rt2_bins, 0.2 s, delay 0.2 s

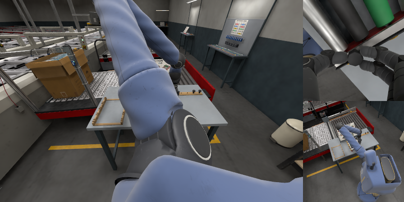R 120 -773 100, 0 0 -100, -32 -95 0, 22, tips 0 -22 159, 15 21 160, -15 23 160. Base. Head -74 37. Camera 78 -92 654, 22 -77 -60, -96 -28 0

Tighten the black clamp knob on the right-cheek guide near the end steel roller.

0 128 127 128 128 128 128 246 128 138 122 128 119 124 128 119 124 128 128 128 128 128
